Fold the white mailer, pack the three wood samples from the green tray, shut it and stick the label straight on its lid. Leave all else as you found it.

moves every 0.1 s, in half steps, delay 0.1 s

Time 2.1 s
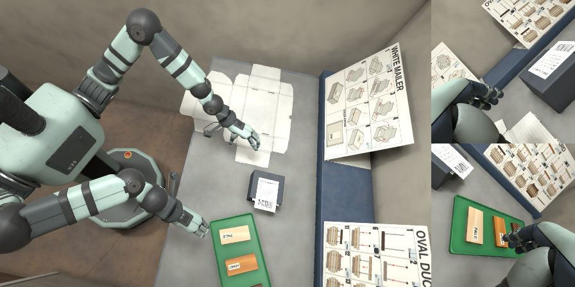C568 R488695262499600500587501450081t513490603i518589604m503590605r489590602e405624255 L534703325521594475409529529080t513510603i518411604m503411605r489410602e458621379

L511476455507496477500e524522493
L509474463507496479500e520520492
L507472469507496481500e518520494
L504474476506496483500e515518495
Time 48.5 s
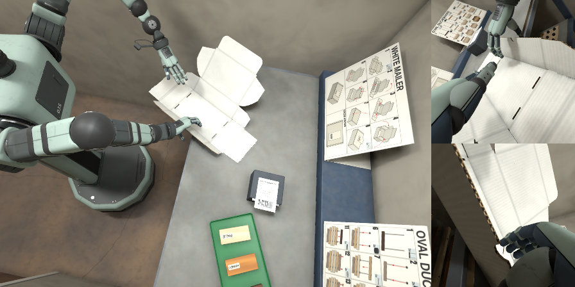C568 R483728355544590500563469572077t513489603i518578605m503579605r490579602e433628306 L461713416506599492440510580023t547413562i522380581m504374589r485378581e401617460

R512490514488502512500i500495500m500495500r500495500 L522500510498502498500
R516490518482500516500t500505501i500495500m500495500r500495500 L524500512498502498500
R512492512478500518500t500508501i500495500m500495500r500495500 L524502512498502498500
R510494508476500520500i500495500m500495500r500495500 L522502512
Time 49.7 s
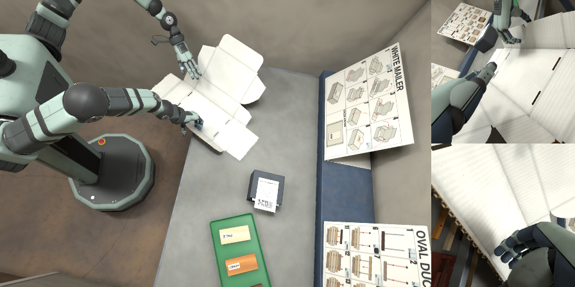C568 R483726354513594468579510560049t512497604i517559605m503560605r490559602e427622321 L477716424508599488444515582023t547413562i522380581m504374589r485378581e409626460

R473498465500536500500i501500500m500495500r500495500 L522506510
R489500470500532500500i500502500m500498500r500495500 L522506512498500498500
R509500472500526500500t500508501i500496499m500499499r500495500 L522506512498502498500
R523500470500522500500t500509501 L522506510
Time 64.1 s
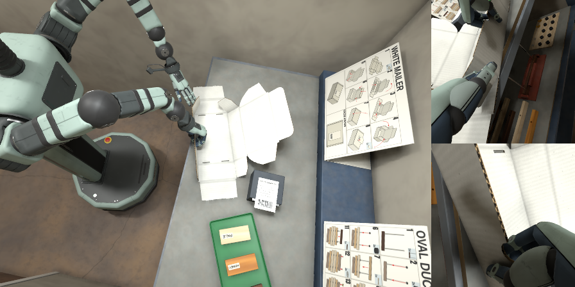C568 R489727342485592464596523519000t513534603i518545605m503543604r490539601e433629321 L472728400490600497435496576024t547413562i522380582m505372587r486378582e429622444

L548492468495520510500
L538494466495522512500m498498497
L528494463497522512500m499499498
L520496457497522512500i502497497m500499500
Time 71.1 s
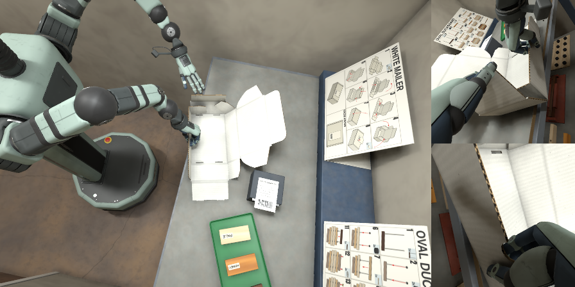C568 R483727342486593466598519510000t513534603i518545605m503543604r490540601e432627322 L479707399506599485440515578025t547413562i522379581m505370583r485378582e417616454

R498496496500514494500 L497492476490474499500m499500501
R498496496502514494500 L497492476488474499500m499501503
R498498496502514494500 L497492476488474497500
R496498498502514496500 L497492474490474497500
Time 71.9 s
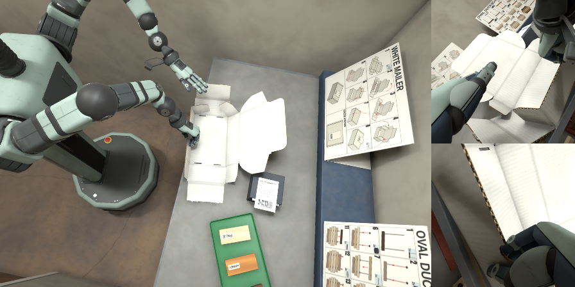C568 R483726342488594468599510491000t512533603i519544605m504544605r490541602e432628326 L479704389516595474416527548024t547413562i522379581m503371586r485378582e418615452

R492498490502516500500 L497492474490476497500
R492498490502516500500 L497492476490478497500
R489500489500522500500 L497494484494486498500
R489500487500526500500t501521490i498487493m500496498r501496498
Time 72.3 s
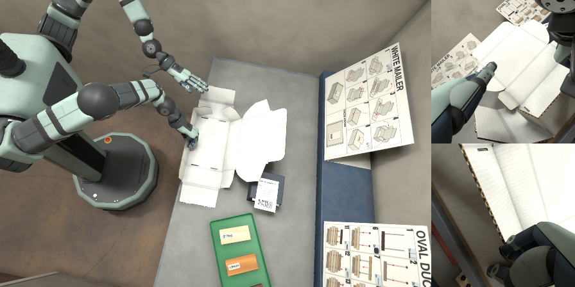C568 R481726341484594470597510480000t513533603i519544605m504544604r490541602e432629327 L479702384522593471410531531025t547413562i522379581m503370584r485378582e421614448

R492500490500520502500t500507497i499495498m500499499r500499499 L498498498500498500500
Rt500499500i500501500m500501500r500501500
hold
Ri500501500m500501501r500502500
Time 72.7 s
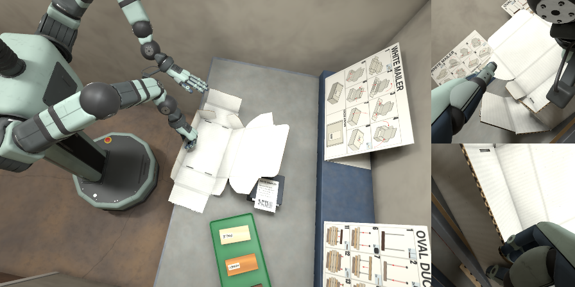C568 R480726339480594472594510469001t513531604i519546605m504544604r490541601e432630328 L479702384522593471410531529025t547413562i522379581m503370584r485378582e421614448

Rt499500499i500501500m500502500r500502500
Rt499498500i500503500m500504500r500504500
Rt499494500i500508500m500508500r500508500
Rt500489501i500513500m500511501r500513501
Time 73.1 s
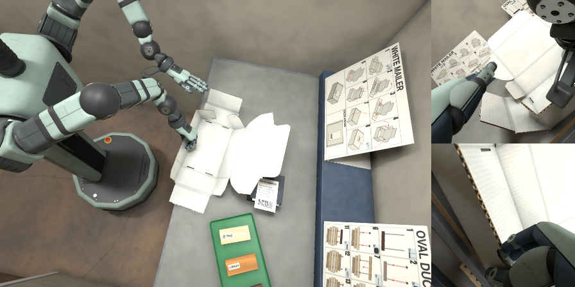C568 R480726339480594472594511469006t512529604i519548605m504547604r490545601e432630327 L479702384522593471410531530025t547413562i522379581m503370584r485378582e421614448

Rt500488500i499510500m500510501
Rt500490500i499505500r500509501
Rt500498500
hold
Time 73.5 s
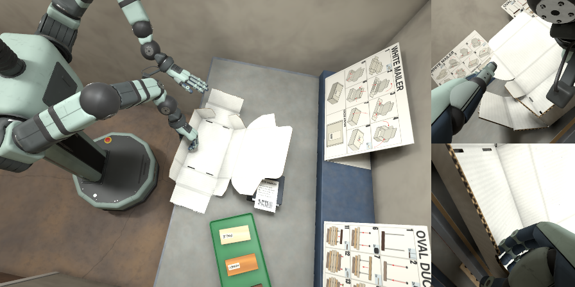C568 R480726339480594472594511469030t512516604i518559605m503558605r490558602e432630327 L479702384522593471410531530025t547413562i522379581m503370584r485378582e421614448

Rt500503500
hold
hold
R496494498t500498501i500503500m500503500r500503500
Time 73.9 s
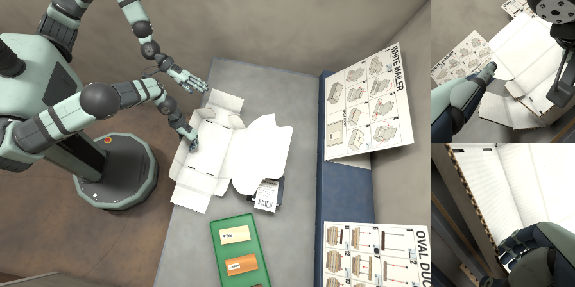C568 R480726339480594472594511469027t512519604i518559605m503559605r490559603e432630327 L479702384522593471410531530025t547413562i522379581m503370584r485378582e421614448

R488478501t501496501m500504500r500504500
R478456503t500497500m500503500r500502500
R466434500502498498500t500496500i500504500m500504500r500504500
R457426490502492500500t500499500i500501500m500501500r500501500 L496500492
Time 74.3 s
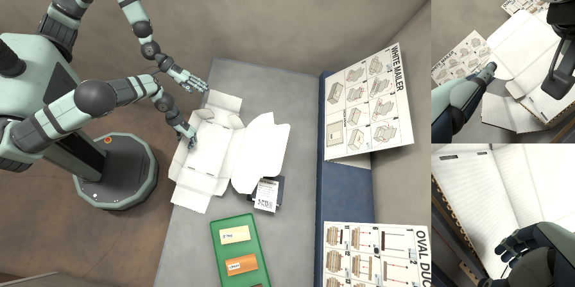C568 R476718340481594472595510469035t513515605i518563605m503563605r490563603e429623326 L479702384522593471410531530025t547413562i522379581m503370584r485378582e421614448

R452438462506484500500t500497500i500504500m500504500r500504500e478432427 L488504459
R449456435510476499500t500499500i500501500m500501500r500501500 L480510423
R448468417514470499500t500496500i500504500m500504500r500505500 L475514401
R448474415514468499500t500499500i500501500m500501500r500501500 L473514399
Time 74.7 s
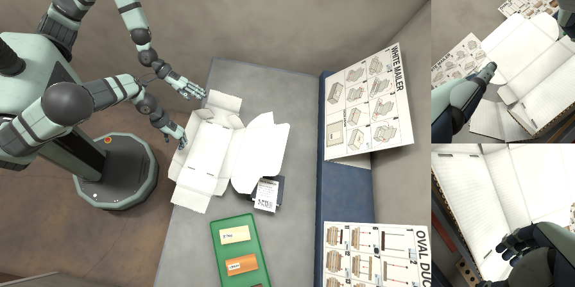C568 R467708329486596476598511485041t512513605i518566605m503566605r490566603e424609306 L476705372522593471409530530025t547413562i522379581m503370584r485378582e427612435

R446478417514468499500t500496500i500504500m500504500r500504499 L473512403498500500500
R444484419512468499500t500499500i500501500m500501500r500501499 L473510411
R444498421514466499500t500496500i500504500m500504500r500504500 L483506445
R444514421514466499500t500499500i500501500m500501500r500501500e435544331 L493502478
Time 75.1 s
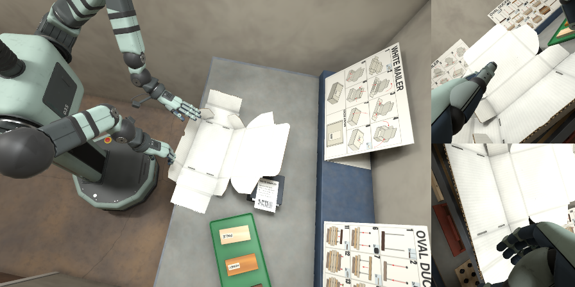C568 R456705312492598483599510510046t512510605i518569605m503569605r490569602e412606277 L471707355522593471409531529025t547413562i522379581m503370584r485378582e431611415

R446528425514466499500t500496500i500504500m500504500r500504500
R446540429512468499500t500493500i500507500m500507500r500506500
R449548435512468499500t500490500i500510500m500510500r500510500
R451548438512470499500t500489500i500510500m500511500r500510500
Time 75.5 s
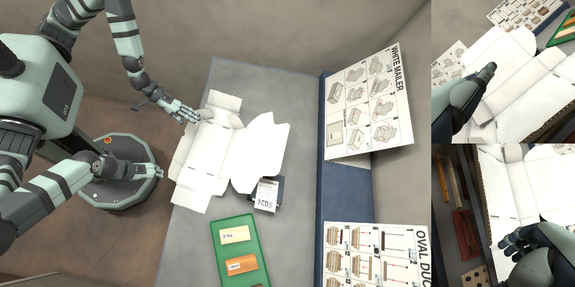C568 R445713297496600491594507534061t512503605i518576605m503576605r490577602e393625244 L471707355522593471409531529025t547413562i522379581m503370584r485378582e431612415

R459542450510474497500t501489499i500509500m500511500r500509500
R468534462508480498500t501490498i500508499m500510499r500510500
R474528469506482500500t500490496i500510496m500510497r500511498
R477524475504484500500t500488495i500511495m500511496r500512495e428654494
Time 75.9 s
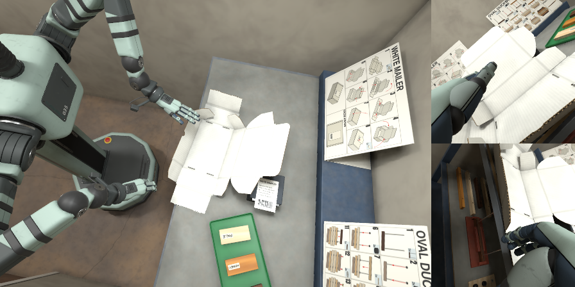C568 R438721288498600498587503549081t513490603i518588604m503590604r489590602e371655231 L471707355522593471409531529025t547413562i522379581m503370584r485378582e431612415

R481516483504490500500t499489494i500512493m500511494r500510494e452610506
Rt500489494i500512493m500511493r500510493e480540505
Rt498489492i500511492m500510492r500511492
R498498502498500500500t500490491i500510492m500510492r500511492
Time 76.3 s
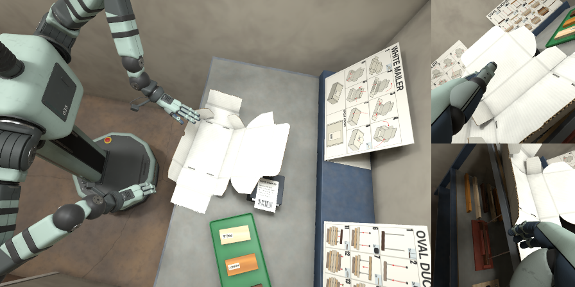C568 R436723286498600499585502553081t512475596i518603595m503604596r489603593e365669232 L471707355522593471409531529025t547413562i522379581m503370584r485378582e431612415

hold
R498498502r500504497
hold
L498498504
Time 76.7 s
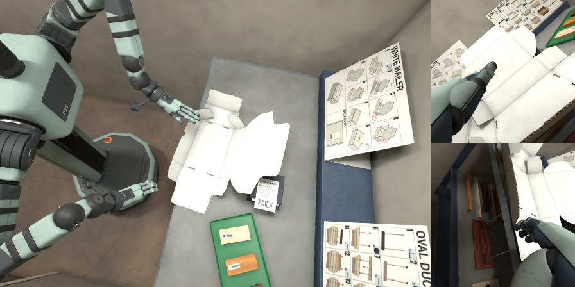C568 R436723286498600499585502553081t512469589i518610590m503610591r489611588e365668232 L471707355522593471409531529025t547413562i522379581m503370584r485378582e431612415

L498498504
hold
hold
Lt502501500m500501500
Lt517515506i499503502m500503502r500501500
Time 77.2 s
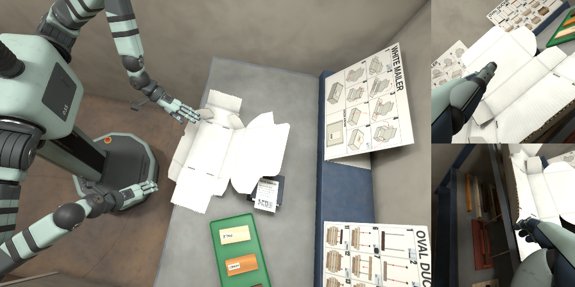C568 R436723286498600499585502553081t512469589i518610590m503610591r489611588e365668232 L471707355522593471409531529025t547413562i522379581m503370584r485378582e431612415

Lt525542520i497506505m500507504r501503502
Lt510570531i496508506m500514505r503505504
Lt475586528i497507505m500513503r504505503
Lt444576511r503507503
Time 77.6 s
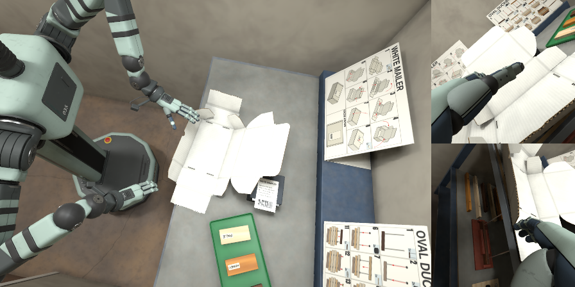C568 R436723286498600499585502553081t512469589i518610590m503610591r489611588e365668232 L471707355522593471409531529067t569465589i519387587m503382591r487382585e431612415

Lt454550496i499502502m500505500
Lt473526490
Lt490511493
Rt503501501i500501500 Lt498505496
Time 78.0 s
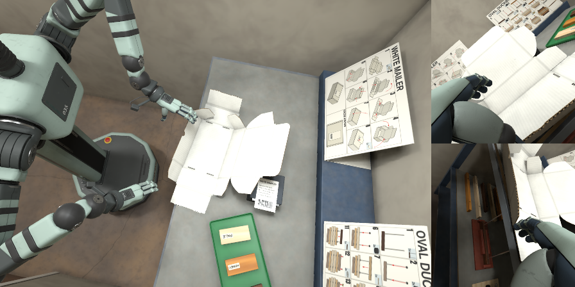C568 R436723286498600499585502553081t512469589i518610590m503610591r489611588e365668232 L471707355522593471409531529080t517529592i518390590m504389591r489388587e431612415

Rt522515508i501503498m500503500 Lt497501498
Rt547542507i502505496m500508500r499503499
Rt553569492i503508494m501515497r498505498 Lt498500499
Rt530586473i503506495m501513496r496509495
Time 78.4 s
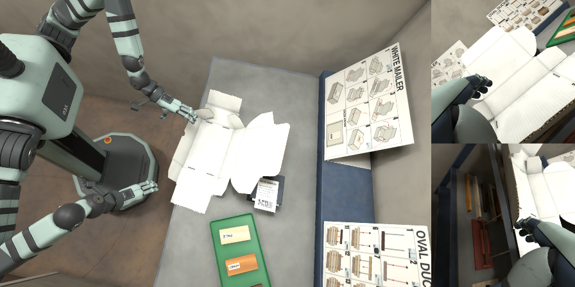C568 R436723286498600499585502553081t548494598i520614587m503617591r489613587e365668232 L471707355522593471409531529080t513531590i518390590m504390591r489388587e431612415

Rt494578466i502504497m500506498r497505497
Rt475551477i501502497m500502499
Rm500502498r499502498
Rr500502499
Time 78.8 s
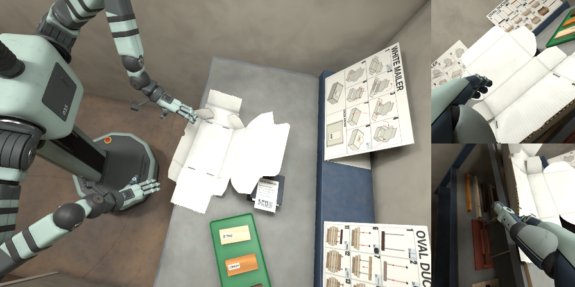C568 R436723286498600499585502553029t555582564i522620582m504627587r485619584e365668232 L471707355522593471409531529080t513531589i518390590m504390591r489388587e431612415

Rt494503499m500501499r500502499 L504514506500502500500t500497503i500504503m500503503r500504503
Ri500500501 L519542513500504500500t500494506i500508506m500506506r500507506e531548524
L535566514500504500500t500491508i500510508m500509508r500510508
Rt500500501i501500500r500501498 L542576506500504500500t500490507i500511508m500511508r500511508
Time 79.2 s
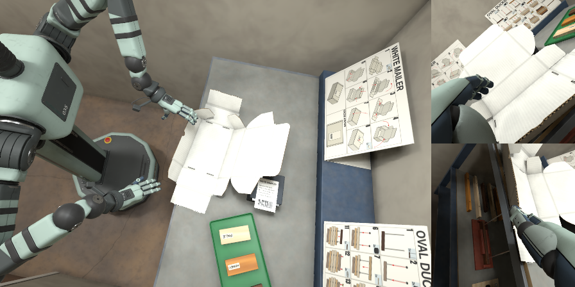C568 R436723286498600499585502553025t546587562i522620581m504629586r485622582e365668232 L474713356521593471410530531080t513527593i518395594m504394595r489393591e436619419

L540570494i500511507m500511507r500511507
L531556488t500495503i500511506m500511506r500511506
Rr500501499 L522536491t500495503i500511505m500511504r500511504
Ri499500500 L510516499t500495503i500511503m500511502r500511503
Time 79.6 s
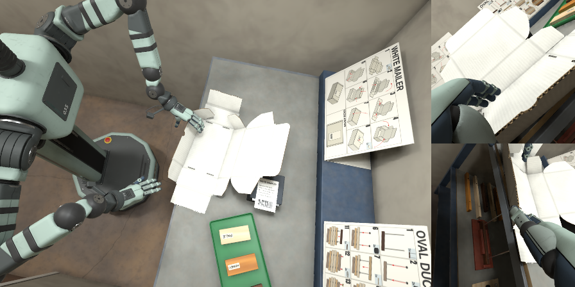C568 R436723286498600499585502553025t547587563i523620581m504629586r485621583e365668232 L482726354521593471410530533080t513518600i518409603m504407604r489407600e442630416

Lt500494503i500510501m500511500r500509501
Rr500502498 Lt500492503i500508500m500511500r500509500
Lt500490503i500508500m500511500r500510500
Lt500489501i500509500m500511500r500511500
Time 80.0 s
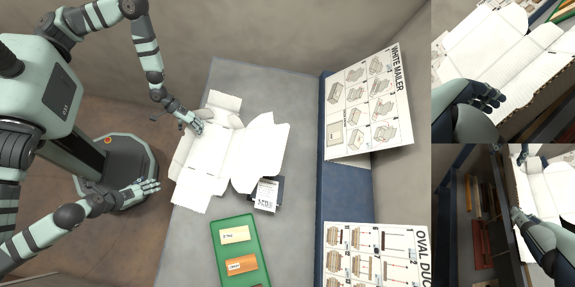C568 R436723286498600499585502553025t547587563i522620581m504629586r485622581e365668232 L483727354521593470410530533075t513510603i517422605m504422605r489420602e442631416

Lt500491500i500510500m500511500r500511500
Lt500491500i500511500m500511500r500511500
Lt500491500i500511500m500511500r500511500
Lt500490500i500511500m500511500r500511500
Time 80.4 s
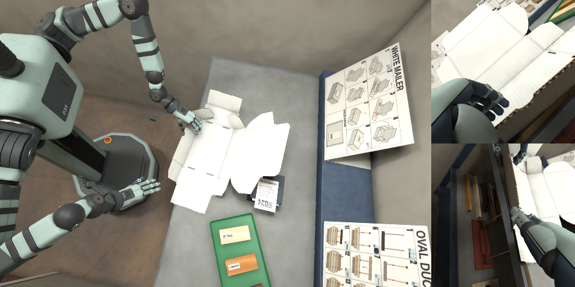C568 R436723286498600499585502553025t547587563i522620581m504629586r485622581e365668232 L483727354521593470410530532050t513498604i517434605m504436605r490434602e442631415

Lt500489500i500510500m500505500
Lt500489500i500504500m500505500r500505500
Lt500488500i500504500r500504500
Lt500489500i500502500
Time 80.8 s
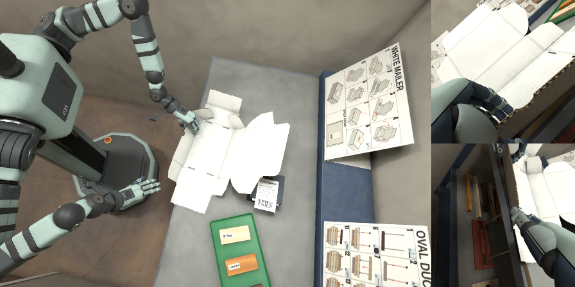C568 R436723286498600499585502553025t547587563i522620581m504629586r485622581e365668232 L483727354521593470410530532027t513485604i517444605m504444605r490444602e442631415

Lt500494499i500506499m500503499
Lt499500500i500501500m500501500
Lt500499500i500499500
Lt500493499i500502500m500501500
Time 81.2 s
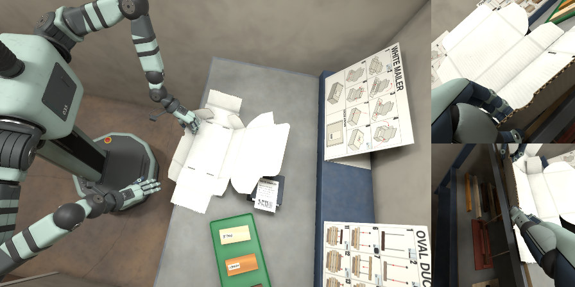C568 R436723286498600499585502553025t547587563i522620581m504629586r485622581e365668232 L483727354521593470410530532017t513478604i517448605m504447605r490446602e442631415

Lt502483495i500509497m500504498r500506500
Lt500499500i500501500m500502500r500503500
Lt500505502i500502501m500503501r500505500
Li500495501r500505500
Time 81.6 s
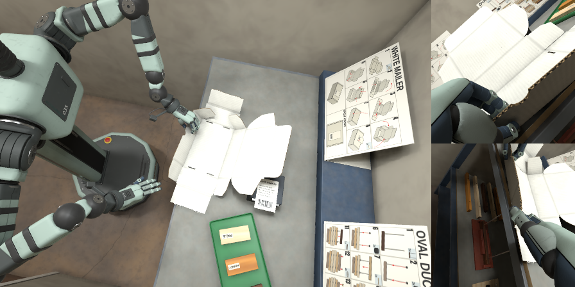C568 R436723286498600499585502553025t547587563i522620581m504629586r485622581e365668232 L483727354521593470410530532007t513470603i518451604m504449604r490450602e442631415

Lm500504501r500505500
Li500497500m500505500r500505500
Lm500506500r500504500
Lt500493498i500501500m500502499r500501500
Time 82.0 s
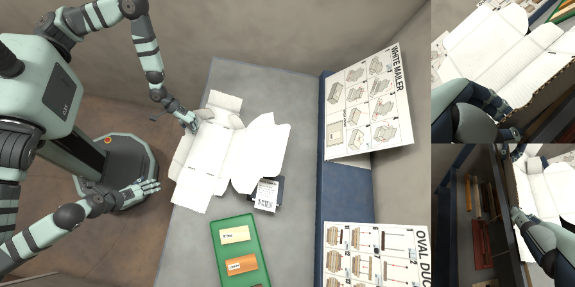C568 R436723286498600499585502553025t547587563i522620581m504629586r485622581e365668232 L483727354521593470410530532011t513475605i518448605m504454606r489456602e442631415

Lt501480493i500509497m500504497
Lt503470486i499515494m500507495
Lt504471485i499515493m500508495r501505498
Lt504475487i500509496m501511494r501509496
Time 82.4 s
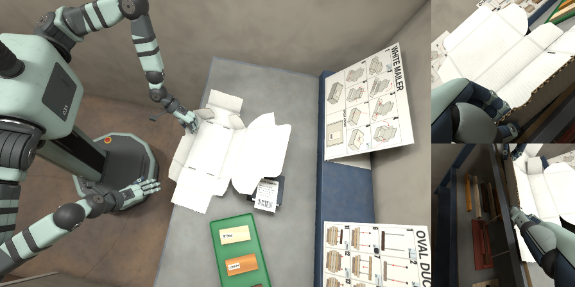C568 R436723286498600499585502553025t547587563i522620581m504629586r485622581e365668232 L483727354521593470411531533000t513466602i517456602m503455605r489454603e442631415

L504498500502500506500i500509496
L516494495507500520500t504475487
L526490491510500530500
L524492493512498535500
